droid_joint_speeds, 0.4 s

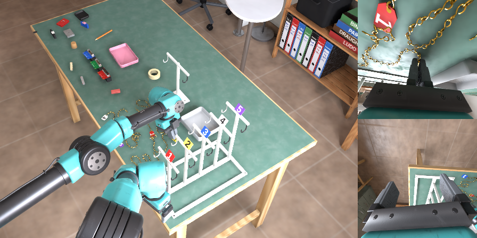R joints -24 31 120 -28 41 47, 521 -99 964, 0 0 -100, 0 100 0, 94. L joints -5 84 16 0 81 -87, 862 132 819, -1 -34 -94, 100 -4 0, 4. Camera 123 -528 2107, 49 42 -77, 67 -75 2

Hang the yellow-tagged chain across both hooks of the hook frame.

[-0.03, -0.01, -0.02, -0.03, 0.00, -0.12, 0.41, -0.02, -0.36, 0.60, 0.03, -0.24, 0.02, 1.00]
